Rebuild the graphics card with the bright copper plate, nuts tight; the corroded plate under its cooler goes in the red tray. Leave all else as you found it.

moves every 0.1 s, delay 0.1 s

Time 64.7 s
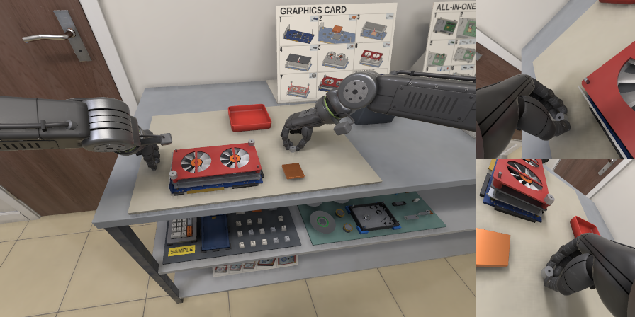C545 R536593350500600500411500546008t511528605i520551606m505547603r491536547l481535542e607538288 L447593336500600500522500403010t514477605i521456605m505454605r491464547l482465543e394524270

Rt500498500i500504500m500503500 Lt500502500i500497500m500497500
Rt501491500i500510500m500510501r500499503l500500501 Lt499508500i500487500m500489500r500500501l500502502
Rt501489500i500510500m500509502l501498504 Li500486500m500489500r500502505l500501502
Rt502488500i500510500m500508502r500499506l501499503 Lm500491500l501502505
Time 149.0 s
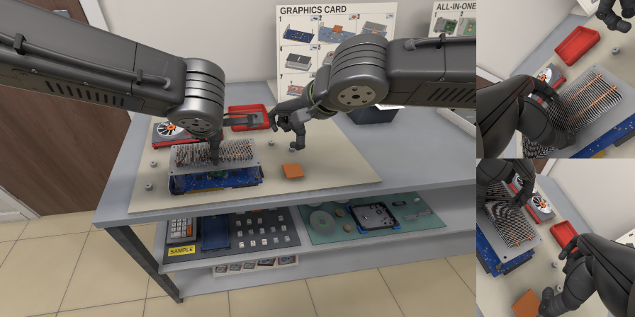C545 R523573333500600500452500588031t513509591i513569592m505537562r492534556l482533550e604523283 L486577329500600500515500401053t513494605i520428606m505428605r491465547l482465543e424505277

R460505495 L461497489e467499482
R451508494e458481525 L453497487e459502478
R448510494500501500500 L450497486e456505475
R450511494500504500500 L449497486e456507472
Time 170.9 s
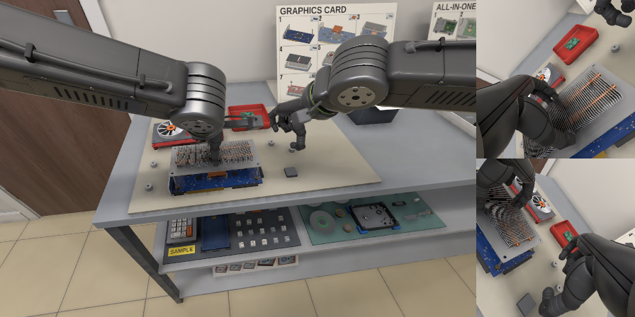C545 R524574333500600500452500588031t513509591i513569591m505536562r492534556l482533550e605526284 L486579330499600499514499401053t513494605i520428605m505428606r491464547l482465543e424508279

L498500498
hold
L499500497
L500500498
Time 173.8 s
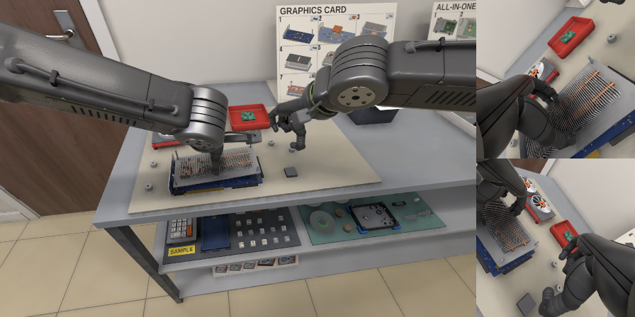C545 R524574333500600500452500588031t513509591i513569591m505536562r492534556l482533550e605526284 L486587330499600499514499401053t513494605i520428605m505428606r491464547l482465543e424511282

L499506499t500501500i500499500m500499500
Lt500501500
Lt500502500i500498500m500498500
Lt500502500i500497500m500497500
Lt499505500i500494500m500493500r500501501l500500501
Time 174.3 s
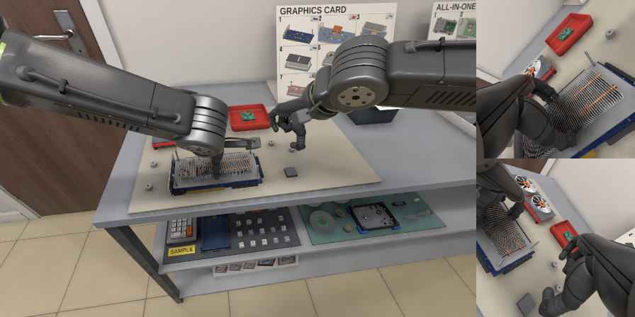C545 R524574333500600500452500588031t513509591i513569591m505536562r492534556l482533550e605526284 L486589330499600499514499401057t513496605i520427605m505427606r491464547l482465543e425512283

Lt499507500i500493500m500492500l500501503
Lt499505500r500500504
Lt500502500i500497500r500501503l501501505
Lr500501506l500500503
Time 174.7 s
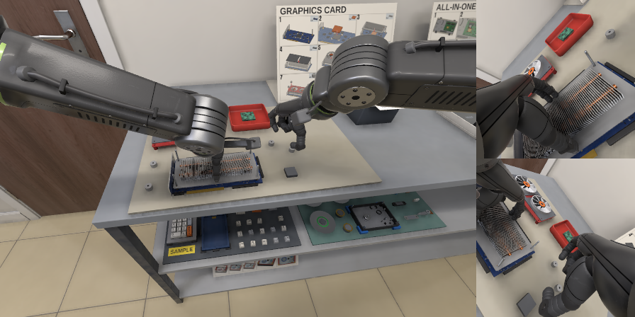C545 R524574333500600500452500588031t513509591i513569591m505536562r492534556l482533550e605526284 L486589330499600499514499401071t512503605i520420605m505419606r491465548l481466545e425512283

hold
Lr500501504l500500501
R495499503 L500491499r500500502
R486499510499501501500 L500478499
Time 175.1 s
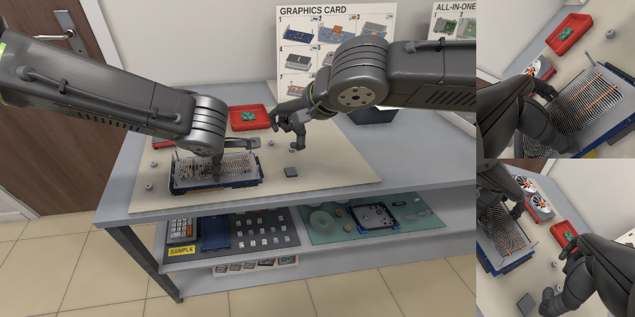C545 R524574333500600500452500588031t513509591i513569591m505536562r492534556l482533550e605526284 L486589330499600499514499401072t513503605i520418605m505418606r491466554l481466548e425512283

R474499519498502503500 L497469501l501500501
R461501529496503504500 L492468505500500499500
R453503536496504505500 L484474514499501497500
R448504539496505505500 L475484524499501495500l500501501e476506493
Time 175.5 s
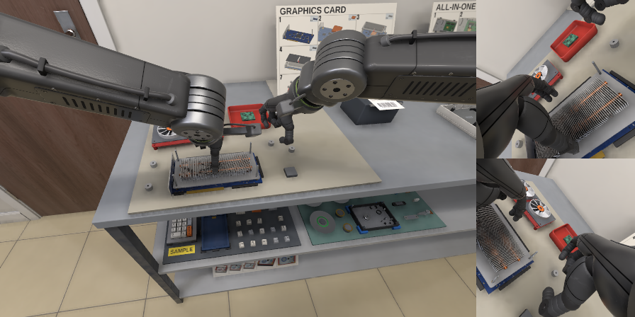C545 R517574339498600497454501589031t513509591i513569591m505536562r492534556l482533550e598524290 L485581331499600499514500401072t513503605i520418605m505418606r492466555l482466549e423509280

R446504540496505505500e445498534 L465492534498501493500e470514495
R445504540496505506500e443502531 L458497542498502491500e467521497
R445504541496505506500e442507529 L453498547499502490500
R446504541496505506500e441512526 L450499550499502490500
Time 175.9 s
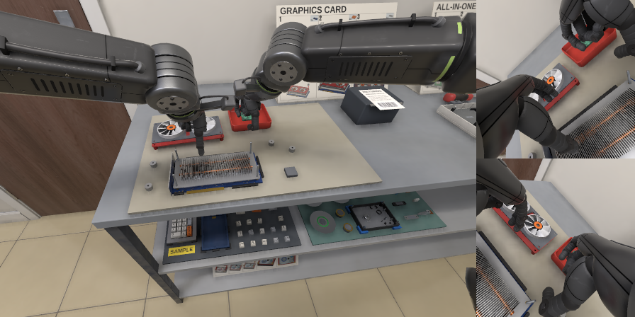C545 R500575351493599492458505591031t513509591i513569591m505536562r492534556l482533550e581523301 L476577340505600497512496401072t513503605i520418605m505418606r492466555l482467550e414512278

R448504540496505506500e440516524 L449499550499502490500
R450504538496505506500e440519520 L450500549499501491500
R457504533497505505500 L456501543500501492500
R467505525498504504500 L466502533500501493500
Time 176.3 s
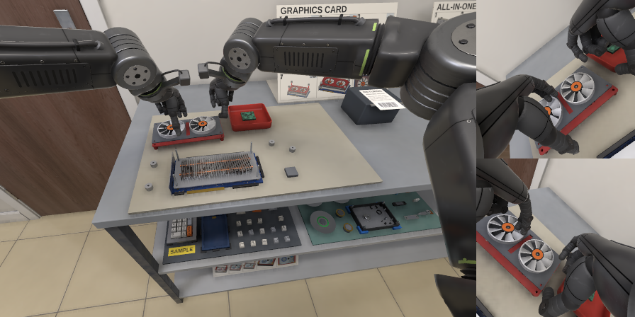C545 R485576363487598487462507592031t513509591i513569591m505536562r492534556l482533550e563527308 L463577355515599494510493401072t513503605i520418605m505418606r492466555l482467550e406521279

R478508516 L478506522
R488513508 L488512512
R495514503 L495514505
R498510501 L498510502
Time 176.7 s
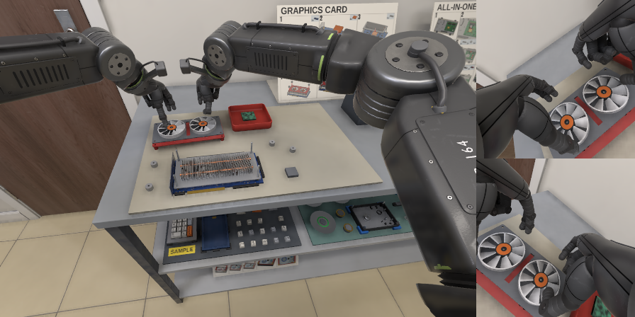C545 R474579371483597484466509593031t513509591i513569591m505536562r492534556l482533550e551532311 L452579366523597493508491401072t513503605i520418605m505418606r492466555l482467550e404528280

hold
hold
hold
hold
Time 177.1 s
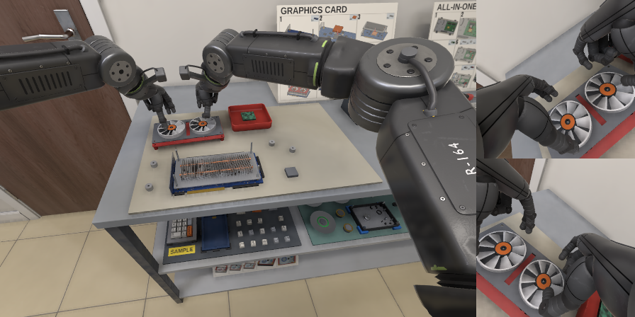C545 R473582372482597485466508594031t513509591i513569591m505536562r492534556l482533550e551533311 L451581366523597494508492401072t513503605i520418605m505418606r492466555l482467550e404529281

hold
R501499499
L502499499
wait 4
Lt500501500i500498500
Lt500508498i500491497m500495498r500501504l500500501
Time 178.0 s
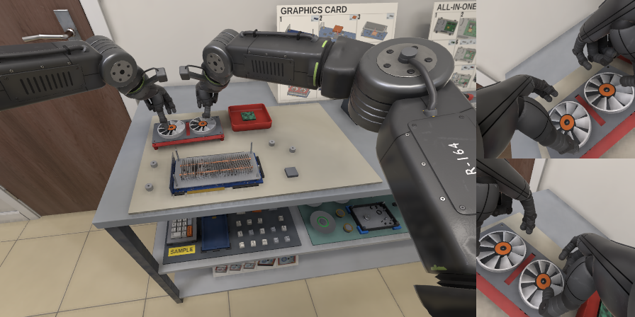C545 R473582372482597485466508594031t513509591i513569591m505536562r492534556l482533550e551533311 L452581366523597494508492401072t513503605i520418605m505418606r492466555l482467550e404529281

Lt500518493i499481491m500485494r499492525l501500513
Lt499523489i498478488m499479490r496462541l497482534
Lt499521486i498480487m499479489r498434532l492448533
Lt499512491r499435511l491428506
